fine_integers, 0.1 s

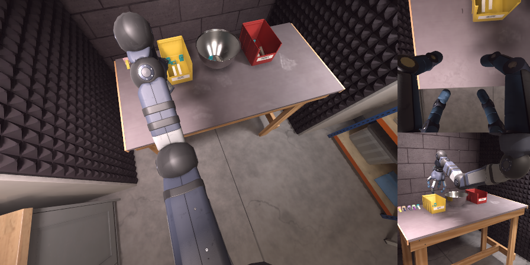R 647 26 282, 37 2 -93, -69 -66 -29, 86, tips 0 -55 147, 47 0 147, 0 47 147, -47 0 147. Base. Camera 254 -16 708, 35 -11 -93, -29 -96 0
64710,2627,28195,-26729,12002,-5016,8583,0,-5508,14703,4673,0,14708,2,4675,14707,-4675,1,14707,0,0,0

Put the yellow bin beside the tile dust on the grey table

67343,884,31104,-26974,11473,-5396,6822,0,-4708,14703,3473,0,14708,2,3475,14707,-3475,1,14707,-1,1,0
